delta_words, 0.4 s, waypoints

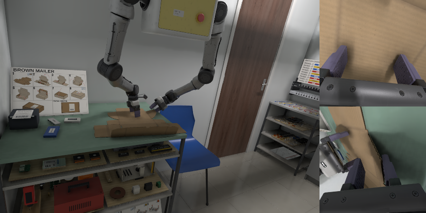R 11 477 1360, -72 64 -27, 60 77 23, 36. L -116 494 1295, 18 98 9, 46 0 -89, 94. Base. Camera 1332, 4 31 95, 99 -13 0

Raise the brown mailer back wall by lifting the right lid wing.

R right 0 tipaway 0 close 36 L down 11 near 1 tipright 1 open 1 B500500500
